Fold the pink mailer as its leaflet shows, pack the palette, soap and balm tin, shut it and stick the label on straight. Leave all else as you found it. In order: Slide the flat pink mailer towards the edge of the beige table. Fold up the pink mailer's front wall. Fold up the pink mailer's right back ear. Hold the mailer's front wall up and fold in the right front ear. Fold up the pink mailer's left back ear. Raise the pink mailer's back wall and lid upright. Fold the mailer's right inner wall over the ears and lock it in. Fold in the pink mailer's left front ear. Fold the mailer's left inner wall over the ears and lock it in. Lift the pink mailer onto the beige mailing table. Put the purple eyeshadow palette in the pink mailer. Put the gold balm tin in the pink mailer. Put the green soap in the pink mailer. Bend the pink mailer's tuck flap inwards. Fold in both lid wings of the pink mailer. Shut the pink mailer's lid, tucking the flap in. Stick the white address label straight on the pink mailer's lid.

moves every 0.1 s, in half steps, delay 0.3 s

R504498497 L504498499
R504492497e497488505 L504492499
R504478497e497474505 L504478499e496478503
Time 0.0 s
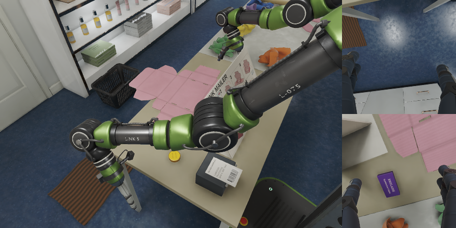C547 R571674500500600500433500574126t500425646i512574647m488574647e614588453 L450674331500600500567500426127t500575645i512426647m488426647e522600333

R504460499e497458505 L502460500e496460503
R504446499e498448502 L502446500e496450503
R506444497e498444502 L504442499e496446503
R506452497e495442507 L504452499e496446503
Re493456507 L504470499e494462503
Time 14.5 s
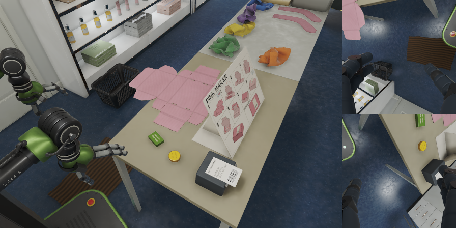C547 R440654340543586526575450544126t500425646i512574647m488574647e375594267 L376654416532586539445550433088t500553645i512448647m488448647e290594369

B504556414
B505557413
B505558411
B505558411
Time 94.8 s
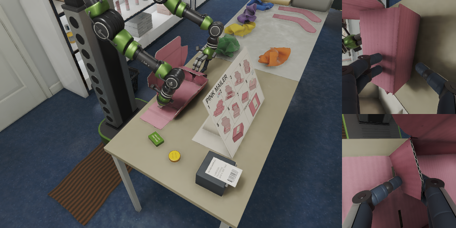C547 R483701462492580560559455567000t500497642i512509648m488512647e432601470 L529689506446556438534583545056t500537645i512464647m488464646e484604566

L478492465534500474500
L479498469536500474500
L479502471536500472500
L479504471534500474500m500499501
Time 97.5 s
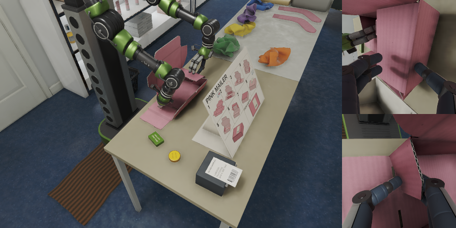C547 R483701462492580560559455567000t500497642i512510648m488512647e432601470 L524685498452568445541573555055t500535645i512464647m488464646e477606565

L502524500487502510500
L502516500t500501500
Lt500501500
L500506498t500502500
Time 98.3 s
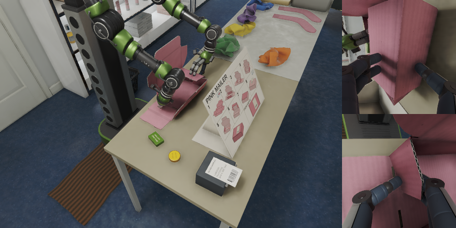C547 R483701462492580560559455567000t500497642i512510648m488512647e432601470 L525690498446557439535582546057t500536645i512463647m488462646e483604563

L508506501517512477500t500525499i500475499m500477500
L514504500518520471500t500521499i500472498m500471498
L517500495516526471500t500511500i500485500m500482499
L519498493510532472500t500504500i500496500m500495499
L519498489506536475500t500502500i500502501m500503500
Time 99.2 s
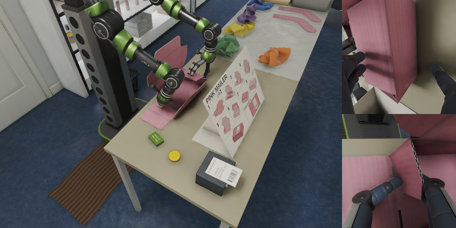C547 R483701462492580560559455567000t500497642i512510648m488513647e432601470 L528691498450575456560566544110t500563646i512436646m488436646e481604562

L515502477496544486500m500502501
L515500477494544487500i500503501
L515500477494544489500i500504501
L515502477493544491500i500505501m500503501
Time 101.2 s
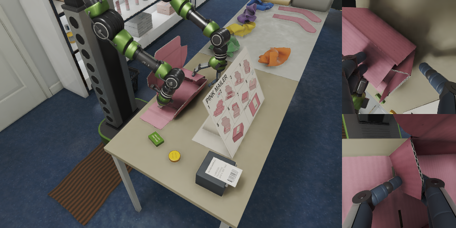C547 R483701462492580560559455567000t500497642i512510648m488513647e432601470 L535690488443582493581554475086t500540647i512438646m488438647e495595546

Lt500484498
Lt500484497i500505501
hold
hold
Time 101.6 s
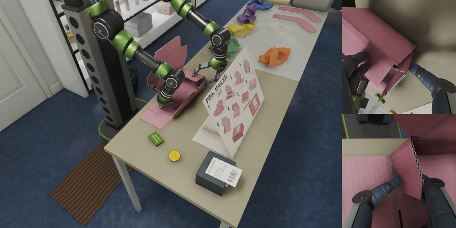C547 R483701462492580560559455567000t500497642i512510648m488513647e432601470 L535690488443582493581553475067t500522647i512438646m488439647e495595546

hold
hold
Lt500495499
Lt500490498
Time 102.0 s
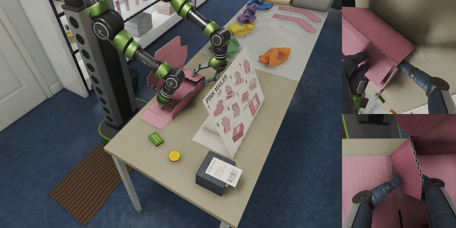C547 R483701462492580560559455567000t500497642i512510648m488513647e432601470 L535690488443582493581553475056t500511645i512438646m488440647e495595546

hold
Lt500493498
Lt500496499i500506501m500504501
Lt500497499
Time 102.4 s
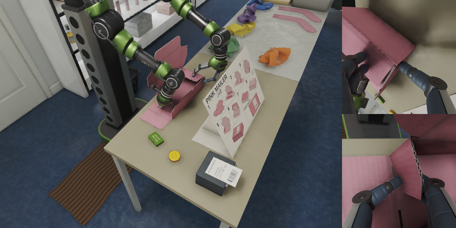C547 R483701462492580560559455567000t500497642i512510648m488513647e432601470 L535690488443582493581553475051t500507644i512438646m488440647e495595546

Li500505501
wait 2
L500516498507508495500
L502528498515514490500
L500530498515504490500
L500526500509488493500t500500501i500507501m500502500
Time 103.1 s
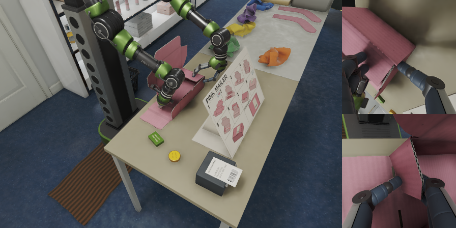C547 R483701462492580560559455567000t500497642i512510648m488513647e432601470 L535690488443582493581553475050t500506645i512439646m488440647e495595546

L496524503501474492500t500501501i500511502
L494522503498470488500t500496499i500510503m500506502
L490522502496474476500
L488522498497480466500
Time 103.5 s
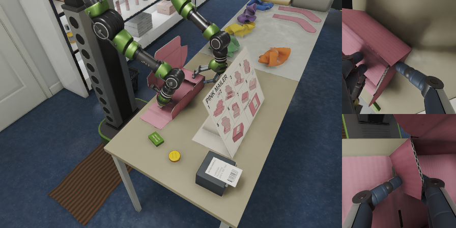C547 R483701462492580560559455567000t500497642i512510648m488513647e433601470 L536693488446584498583552480053t500504644i512433644m488436646e498592542

L483522497498490460500
L479526495497498456500t500496499
L479530497497506454500t500496498
L478536499495508454500t500497499
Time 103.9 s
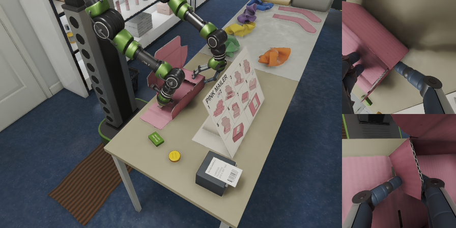C547 R483701462492580559559456567000t500497642i512509648m488512647e433601470 L537693488454588491588545487054t500501643i512429643m488432645e493596547

L484526500496506464500
hold
hold
hold
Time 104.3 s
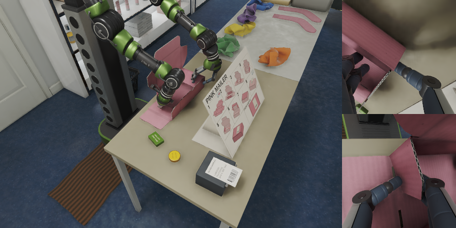C547 R483701462492580560559455567000t500497642i512510648m488513647e432601470 L536695487472596491595526482044t500499643i512434645m488442648e483602552

hold
hold
Lt500510501i500500501
Lt500516501i500499500
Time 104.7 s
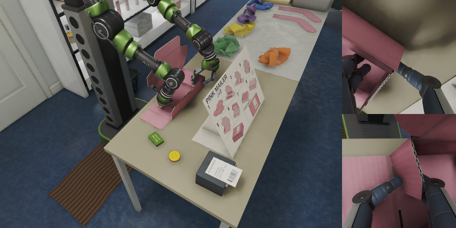C547 R483701462492580560559455567000t500497642i512510648m488513647e432601470 L536695487477597490596520482043t500499643i512437646m488443648e479603555

Lt500513499i500500499
Lt500513498
L500504502500502498500t500517499i500501500
Lt500513502i500500501
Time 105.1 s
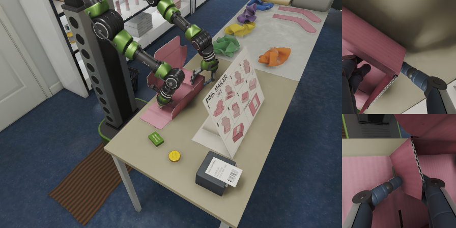C547 R483701462492580560559455567000t500497642i512510648m488513647e432601470 L535696487478597490596520482054t500510644i512436646m488443648e479604555

Lt500506503
Lt500499503
hold
hold
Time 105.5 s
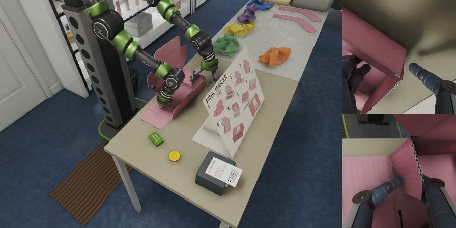C547 R483701462492580560559455567000t500497642i512510648m488513647e432601470 L535696487478597490596520482070t500526644i512436646m488443648e478604555

Lt500499500
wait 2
L499506506502490502500t500515499i500509500m500503498
L496508513505480505500i500513500m500506498
L497508519509466507500t500512500i500513501m500507499
L499508522513458508500t500505500i500502501m500510499
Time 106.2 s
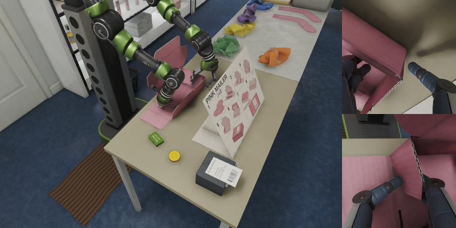C547 R483701462492580560559455567000t500497642i512510648m488513647e432601470 L535696487478597490596520481068t500524646i512436646m488443648e478604555

L501508522516450510500m500511500
L499506522518448509500m500511500
L493504523517446507500t500491499i500510501m500502500
L487502522519448507500t500479495i500520500m500509499
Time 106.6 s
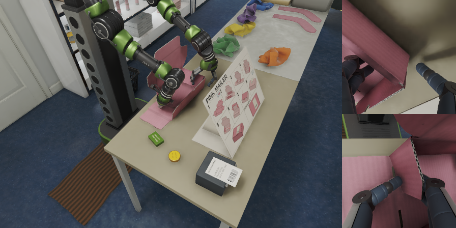C547 R483701462492580560559455567000t500497642i512510648m488513647e432601470 L534697490476597491597524498074t500538646i512444646m488451647e479603555

L485502521519448505500t500468490i500530499m500519497
L485500519519448507500t500474490i500527498m500519497
L485500519519448505500t500519504i500509499m500497500
L485498519519448507500t500530508i500502500m500489502
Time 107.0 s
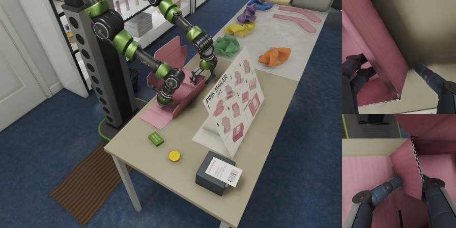C547 R483701462492580560559455567000t500497642i512510648m488513647e432601470 L532697494473596492591528531060t500530644i512447647m488459647e481602552

L483498521519448507500t500530507i500499500m500486502
L483500521517450507500t500512502m500494501
L488500514513464504500t500502500i500501500m500499500
Lm500502500
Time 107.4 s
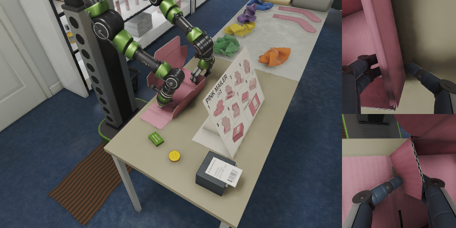C547 R483701462492580560559455567000t500497642i512510648m488513647e432601470 L530697497472596494576526560048t500529644i512463646m488466646e483600549

hold
hold
hold
L500504500t500495500i500501500m500500499
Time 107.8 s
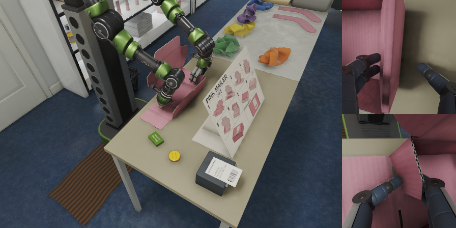C547 R483701462492580560559455567000t500497642i512510648m488513647e432601470 L527697500470595495559522578062t500540646i512462647m488460647e485599547

L500506498502500500500i500501500
L500508498t500495500i500501500
L500506498504500497500t500495500i500501500
L500506498t500495500i500500501m500500501
L497506496t500495500i500501500
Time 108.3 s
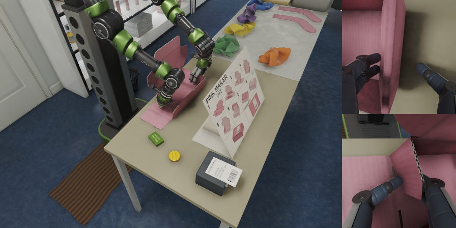C547 R483701462492580560559455567000t500497642i512510648m488513647e432601470 L527697500470595495559522578059t500536646i512462647m488460646e485599546

L497508496502500498500t500495500i500501500
Lt500495500i500501500
L500506498504500497500t500495500
L500506498t500495500
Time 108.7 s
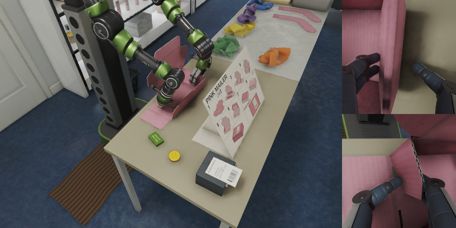C547 R483701462492580560559455567000t500497642i512510648m488513647e432601470 L527698499471596497559520578053t500530646i512461647m488459647e485598545

L500508498504500497500t500495500
L498508498t500495500
L498508498t500495500
L498506498504500499500t500495500
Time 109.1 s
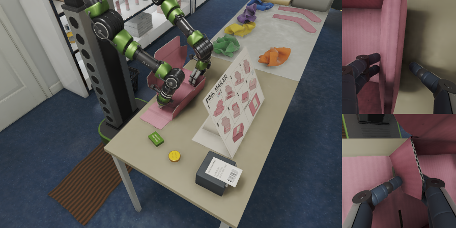C547 R483701462492580560559455567000t500497642i512510648m488513647e432601470 L526699499472596498559519579048t500525646i512461647m488459647e486598544

L500506498t500495500
L500506498504500497500t500495500
Lt500495500
L500504500500500500500t500495500
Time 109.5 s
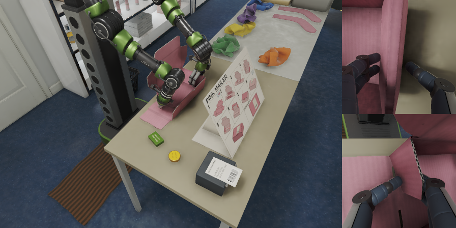C547 R483701462492580560559455567000t500497642i512510648m488513647e432601470 L526700499473596499559517579042t500519646i512461647m488459647e486597542

L502500502493500505500t500495500
L505500503484500513500t500489495i500510499m500510499
L505500505478500516500t500478487i500521496m500521496
L505498503474500518500t500470480i500529492m500528493
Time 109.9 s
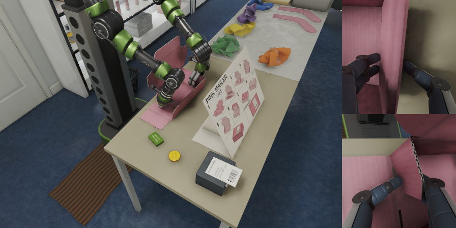C547 R483701462492580560559455567000t500497642i512510648m488513647e432601470 L526701498474597501559515579037t500514646i512461647m488459647e487596541

L504496501474500518500t500473483i500522494m500520495
L502496500473500520500t500474485i500518495m500515497
L504494497475500520500i500519495m500514497
L504494497474500518500t500477487i500520493m500515495
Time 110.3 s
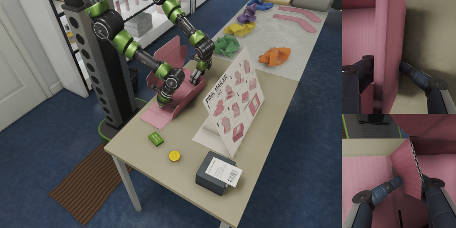C547 R483701462492580560559455567000t500497642i512509648m488513646e432601470 L526701500465593489557530576012t500504641i512475645m488476644e487599548

L502494498482500513500m500516495
Lm500515495
hold
hold
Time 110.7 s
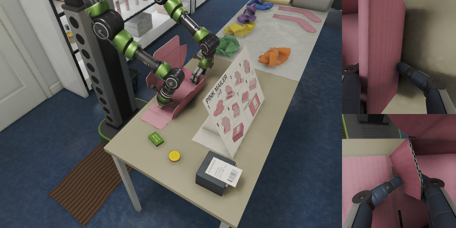C547 R483701462493580560559455567000t500497642i512509648m488513647e432602470 L527701500456587477554545571012t500504642i512475646m488476645e488600551

L502494498489500510500
L502494498484498513500
L504494499478498518500
L504494499478498518500
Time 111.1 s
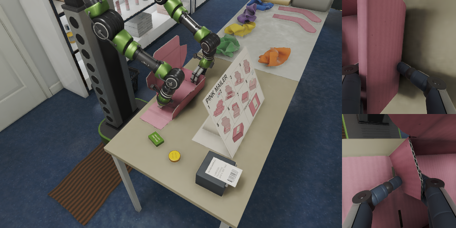C547 R483701462493580560559455567000t500497642i512509648m488513647e432601470 L527700500456587476554546570012t500504642i512475646m488476645e488600551

L504494501476500518500
L504492501478500518500
L504492501482498515500m500513496
hold
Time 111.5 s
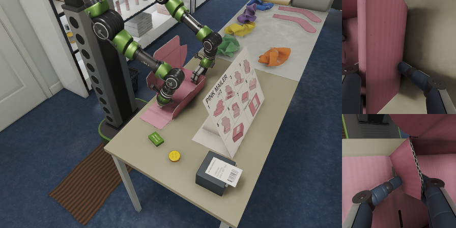C547 R483701462493580560559455567000t500497642i512509648m488513647e432601470 L527700500451581469550556566014t500506643i512475646m488476645e489600552

hold
hold
L500494500502500502500t500476487i500515494m500508498
L500496498513500492500t500482492i500510496m500503500
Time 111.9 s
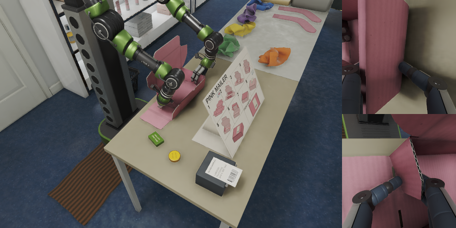C547 R483701462493580560559455567000t500497642i512510648m488513647e432601470 L527700500449579466549559564015t500507644i512475646m488476644e490599553

L497496496524500484500t500487495i500506498m500499501
L495500495529500481500t500490497i500505498m500498501
L495502493533500477500t500493497i500504498m500497500
L495504491536500474500t500494498i500502499
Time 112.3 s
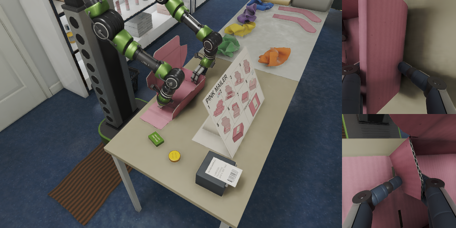C547 R483701462493580560559455567000t500497642i512509648m488513647e432601470 L527700500453583471552552568015t500506644i512474646m488475645e489600552

L493506491536500472500t500494498i500500499m500499500
L493504491536500474500t500495498i500499500
L495504495526500482500i500499500
L495502497515500490500m500499500
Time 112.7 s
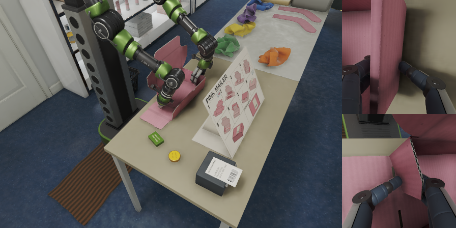C547 R483701462492580560559455567000t500497642i512510648m488513647e432601470 L527701500465593489557531576017t500507645i512475645m488472645e487599548

hold
Lt500494498i500499501
hold
Lt500491496i500502500m500502500
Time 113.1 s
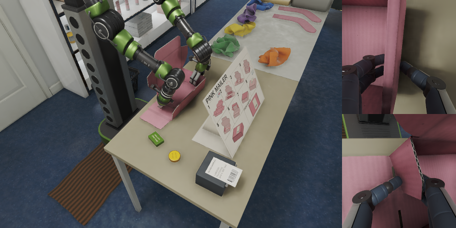C547 R483702462492580560559455567000t500497642i512510648m488513647e432601470 L527701499475597502559514579019t500508646i512473645m488472646e487596541

Lt500481490i500511497m500510498
Lt500471482i500520494m500519495
Lt500470480i500519494m500519494
L497500496498500502500t500469480i500519494m500517494
